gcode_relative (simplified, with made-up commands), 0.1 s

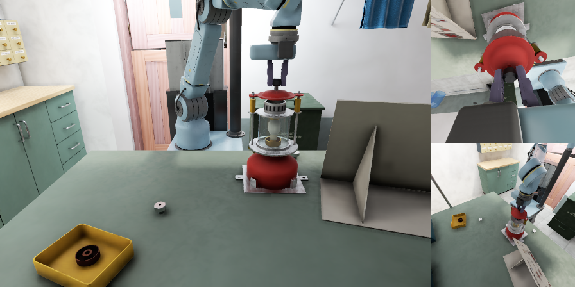R 480 295 278, 0 0 -100, 1 -100 0, 21. Base. Camera 1184 180 405, -92 -7 -39, -6 100 -3

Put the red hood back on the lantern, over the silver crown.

G91 G1 X0.1 Y0.0 Z-2.8 A0.0 B0.0 C0.0 S0.0
